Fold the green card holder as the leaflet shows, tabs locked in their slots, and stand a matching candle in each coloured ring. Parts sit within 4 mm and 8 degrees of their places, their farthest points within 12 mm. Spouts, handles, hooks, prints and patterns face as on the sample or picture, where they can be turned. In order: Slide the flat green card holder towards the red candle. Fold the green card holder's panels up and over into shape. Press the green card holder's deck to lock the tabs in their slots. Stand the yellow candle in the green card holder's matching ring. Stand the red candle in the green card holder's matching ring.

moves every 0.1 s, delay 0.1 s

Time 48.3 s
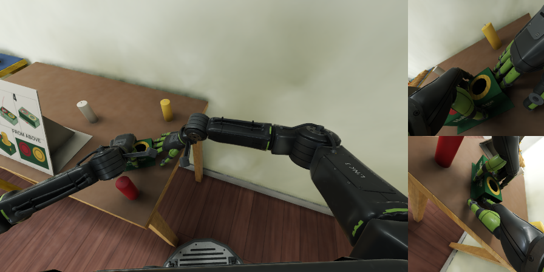C551 R478643340510599510403508521048t569588587i534644596m505657598r477648594l451623583e569584311 L440635338495598520525521405060t516501624i514397624m506455563r490457556l478458551e386590259

Ri501499499m501498501 Lt499505500i501500500m500501505r500501502l500500501
Lt499506500i501498499m500500506r500502506l501502503
Ri501497503m501495506 L500501499t499506499i501496499m500500506r500501504l501503506
Ri501497505m501494508 Lt500504499i501495499m500500506r500501503l501501503
Rm501493509 Li501495498m500501505r500502504l501501505
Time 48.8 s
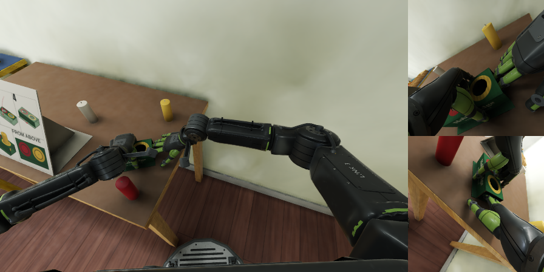C551 R478644340511599509403509521051t569588587i535647590m506660592r477648594l451623583e568584311 L440635338495598520525521405066t515508624i515398625m506455568r490459561l478460554e386590259

Ri500496506m501492511 Li500497499
Ri500495506m501492511 Lt501498500m500500504l501501503
Rm501492511 Lt501495501r500500502l500500502
Ri500496506 Lt501493501i500499500m499500504r500499501l500500501
Li500503501r500499501
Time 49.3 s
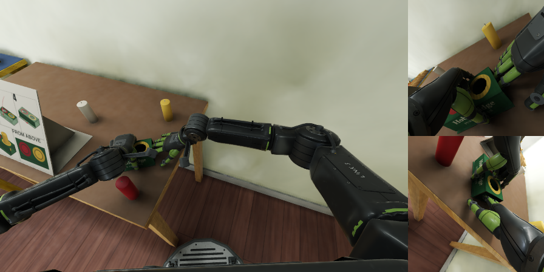C551 R478643340511599510403509521050t569588587i534646593m506659595r477648594l451623583e568584311 L440636338495598520525521405070t515511623i515394624m507457572r490461565l479461559e386590259

Rm501492510 Li500504501m499500504
Rm501492511
hold
Ri501496504
Rm501491511 Lm501499503
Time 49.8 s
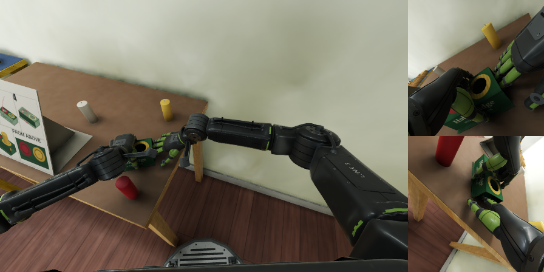C551 R478643340510599510403508521049t569588587i534646594m505658596r477648594l451623583e568584311 L440635338495598520525521405066t515508623i515397624m506457574r490460566l479461560e386590259

Ri501497503
Ri501498502
Ri501499501
Ri501499500
Ri501499499
Ri501500498 Li499502500
Ri501501497 Li499503501
Ri502501496m502492509 Li499504501m499500502
Ri502502495 Li500505501
Ri502503494 Li500506502
Ri501503493 Li500506502
Ri501503493m501490511 Li500507502
